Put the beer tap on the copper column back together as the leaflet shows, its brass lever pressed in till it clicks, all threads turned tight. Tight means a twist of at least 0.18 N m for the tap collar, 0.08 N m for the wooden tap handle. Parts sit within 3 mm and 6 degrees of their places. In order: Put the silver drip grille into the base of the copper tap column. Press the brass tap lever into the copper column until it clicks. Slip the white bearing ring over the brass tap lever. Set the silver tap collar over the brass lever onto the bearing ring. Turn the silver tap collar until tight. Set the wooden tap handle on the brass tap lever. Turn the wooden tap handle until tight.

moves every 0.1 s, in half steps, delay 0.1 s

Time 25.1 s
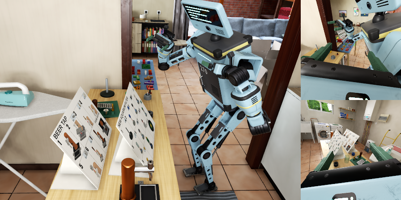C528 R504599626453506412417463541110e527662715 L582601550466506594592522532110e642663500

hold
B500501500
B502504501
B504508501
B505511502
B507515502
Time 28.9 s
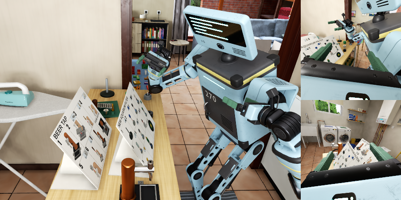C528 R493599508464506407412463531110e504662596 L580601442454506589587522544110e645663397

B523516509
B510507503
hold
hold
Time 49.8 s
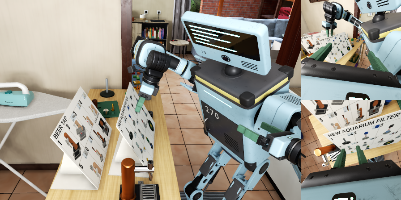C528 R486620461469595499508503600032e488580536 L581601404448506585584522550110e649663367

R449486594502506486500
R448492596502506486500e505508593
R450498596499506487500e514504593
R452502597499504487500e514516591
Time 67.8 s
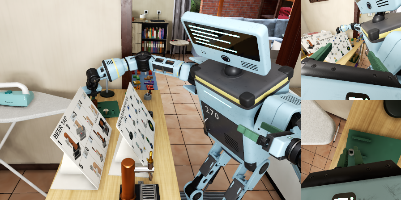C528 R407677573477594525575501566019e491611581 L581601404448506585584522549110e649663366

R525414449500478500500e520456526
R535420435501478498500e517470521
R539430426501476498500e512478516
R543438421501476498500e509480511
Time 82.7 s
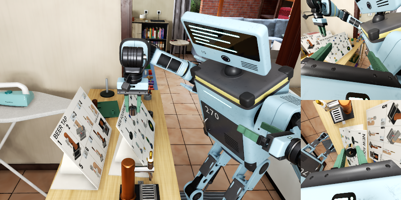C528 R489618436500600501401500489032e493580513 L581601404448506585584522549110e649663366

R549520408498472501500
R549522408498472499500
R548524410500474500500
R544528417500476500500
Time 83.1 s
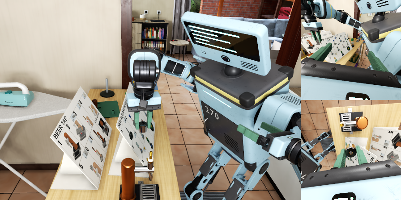C528 R498623419500600500404500471032e502584494 L581601404448506585584522549110e649663366

R536530429498480499500
R523530455
R512528478
R504516493499500502500
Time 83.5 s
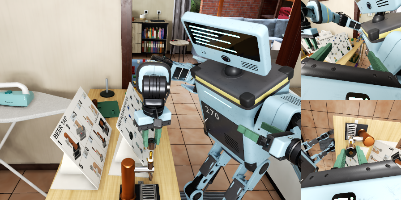C528 R504629408500600500407500463032e509588484 L582601404448506585584522549110e649663366

hold
hold
hold
R498510501499500498500
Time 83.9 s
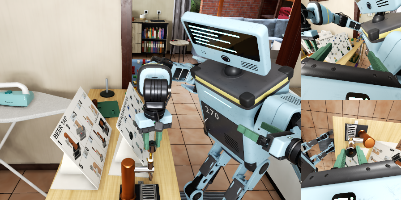C528 R504630407500600500407500462032e509588483 L582601404448506585584522549110e649663366

R497522503
R497524503
R499522502
R500522500
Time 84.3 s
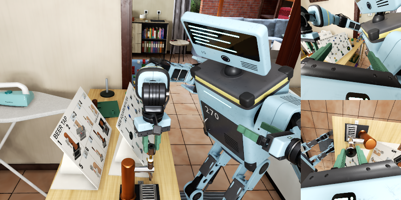C528 R503636408501600499407500463032e507591485 L581601404448506585584522549110e649663366

R500522500
R500520500
R500516500
R500510500
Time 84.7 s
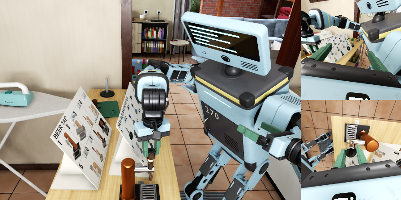C528 R503640408501600499407500463032e506593485 L581601404448506585584522549110e649663366

hold
hold
hold
R500514500
R500530500
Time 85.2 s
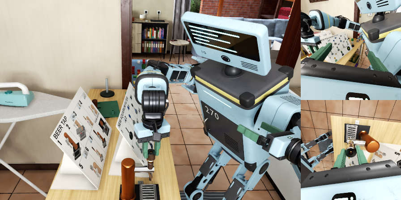C528 R503640408501600499407500463032e505594485 L581601404448506585584522549110e649663366

R500530500
R500518500500504500500
R500508500500524500500
R499506502500548500500
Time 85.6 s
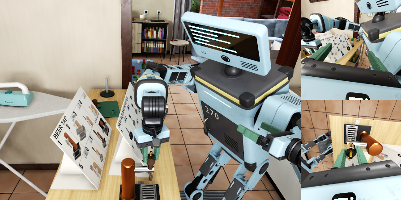C528 R503645408500600499405500470032e504596485 L582601404448506585584522549110e649663366

R499506502500574500500
R499506502502596501500e504488501
R499506502502604501500
R499506502502606501500
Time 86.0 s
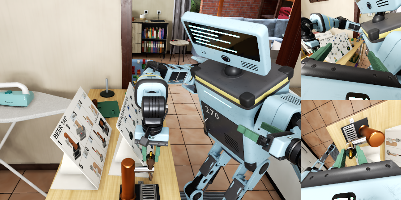C528 R503645408500600499403501525032e505593485 L582601404448506585584522549110e649663366

R499506502502606501500
R499506502502606499500
R499506502502604499500
R499506502502604501500
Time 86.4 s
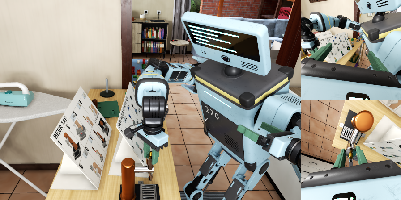C528 R503645408500600499459501591032e506591485 L582601404448506585584522549110e649663366

R499506502502606499500
R499506502502606499500
R499506502502606501500
R499506502502606501500e507486498
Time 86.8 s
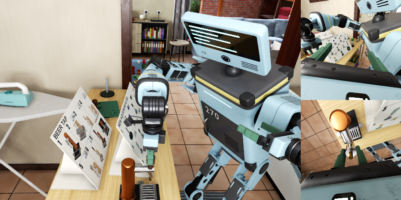C528 R504645408500600499527501596032e507589485 L582601404448506585584522549110e649663366

R499506502502606499500
R499506502502602499500
R499506502502584499500
R499506502502564499500
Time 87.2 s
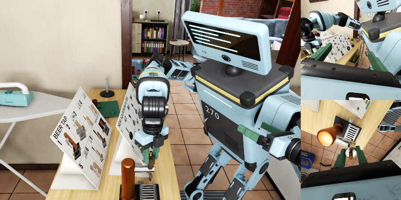C528 R504645408500600498586501551032e508586485 L582601404448506585584522549110e649663367

R499506502502536499500
hold
hold
R498500499500500500500
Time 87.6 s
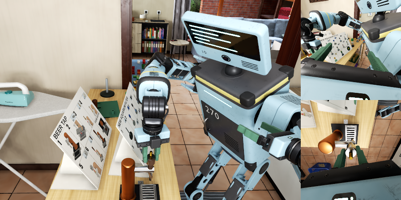C528 R504645408500600498595501531031e508586485 L582601404448506585584522549110e649663367

hold
hold
hold
R500500500
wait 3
R500500500500496500510
R499504502502478499509
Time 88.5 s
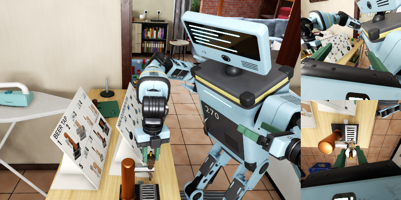C528 R504645408500600498595501532037e508586485 L581601404448506585584522549110e649663367

R499506502502454499500
R500504500500428500500
R500500500498408499500
R500502500500400500500
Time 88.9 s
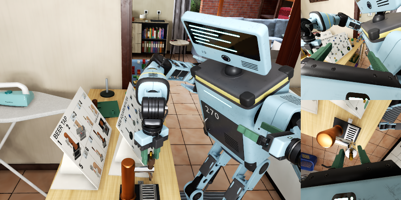C528 R503646408501600499567500574040e507588485 L581601404448506585584522549110e649663367

R500502500500398500500
R502500501500398500500
R500500500500398500500
R501500498498398499500
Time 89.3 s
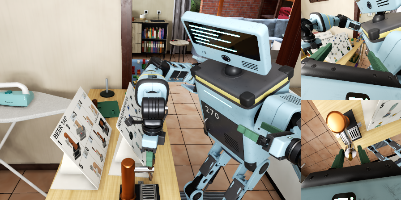C528 R503646408500600500486500599040e506591485 L581601404448506585584522549110e649663367

R500500500498400499500
R499500502500400500500
R500500500500398500500
R501502498498398499500
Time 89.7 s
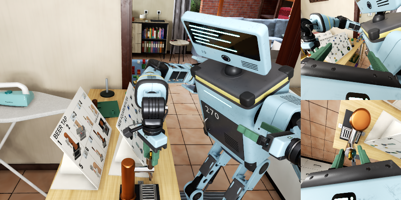C528 R503646408500600500427500568040e505594485 L581601404448506585584522549110e649663367

R500500500498400499500
R500500500500400500500
R500500500500398500500
R500502500498398499500
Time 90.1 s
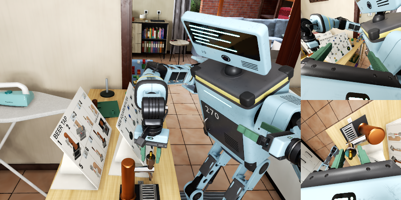C528 R503646408500600499401500488040e504596485 L582601404448506585584522549110e649663367

R500500500498400499500e498500501
R500500500500400500500
R500498500500398500500
R500500500498398499500
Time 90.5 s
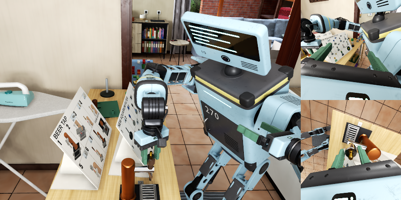C528 R504646408501600499430500429040e504597485 L582601404448506585584522549110e649663366

R500500500498400499500
R500500500500398500500
R500500500499398502500
R501502498500398500500
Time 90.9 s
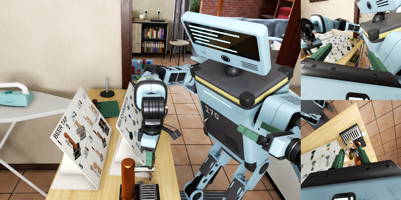C528 R503646408500600499500499400040e503599485 L581601404448506585584522549110e649663366

R500500500500400500500
R500500500500400500500
R500500500500402500500
R500500500500418500500
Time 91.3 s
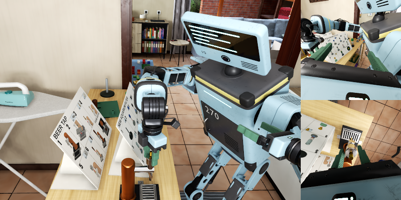C528 R503646408500600499569499427040e503600485 L581601404448506585584522549110e649663366

R500500500500442500482
R500500500500490500500
R500502500500538500500
R500502500500574500500
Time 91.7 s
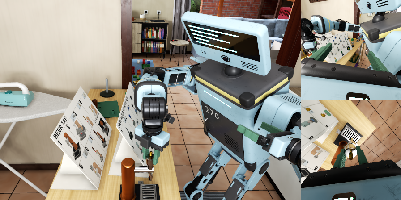C528 R503646408500600499571499430032e503600485 L582601404448506585584522549110e649663366

R500502500500594500500
R500502500500602500500e501488502
R500502500500602500500
R499502502500602500500
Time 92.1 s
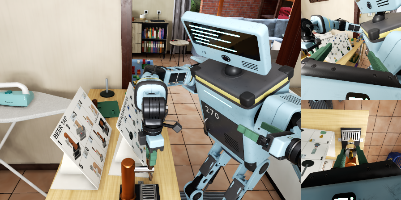C528 R504646408500600499512499401032e504598485 L582601404448506585584522549110e649663367

R499502502502602501500
R499502502502602499500
R499502502500602500500
R499502502502602501500
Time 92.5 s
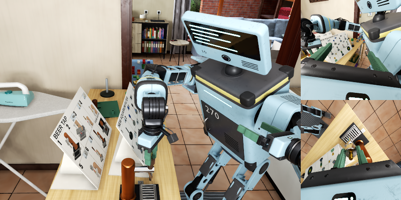C528 R503646408500600499431499427032e504597485 L582601404448506585584522549110e649663367

R499502502502604499500
R499502502502602501500
R499502502502602501500
R499502502502604499500
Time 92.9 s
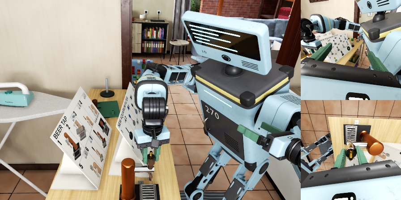C528 R503646408500600499400500497032e504596485 L582601404448506585584522549110e649663367

R499502502502602499500
R499502502501602498500e502488501
R499502502501602498500
R499502502502602499500
